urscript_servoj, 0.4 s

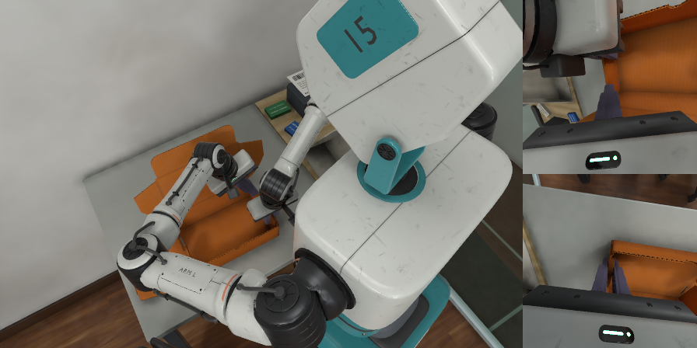R joints 75 9 -114 103 -121 76 -60, 359 -15 779, 20 -8 -98, 27 96 -2, 10. L joints 68 21 -89 86 86 -64 46, 434 -24 832, -10 -38 -92, 24 89 -39, 0. Torso joints 405. Base. Camera -67 376 1847, 43 -37 -82, -70 -71 -4
servoj([1.3170, 0.1530, -1.9823, 1.7995, -2.1189, 1.3289, -1.0536]) # right
rq_move(235) # right
servoj([1.1844, 0.3748, -1.5508, 1.5042, 1.4954, -1.1241, 0.8067]) # left
rq_move(255) # left
set_torso([0.405])
set_base([0.000, 0.000, 0.0000])

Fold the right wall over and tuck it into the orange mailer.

servoj([1.3030, 0.1334, -1.9925, 1.7611, -2.1118, 1.3266, -1.0680]) # right
rq_move(239) # right
servoj([1.1763, 0.3578, -1.5897, 1.4610, 1.4940, -1.0984, 0.7896]) # left
set_torso([0.403])
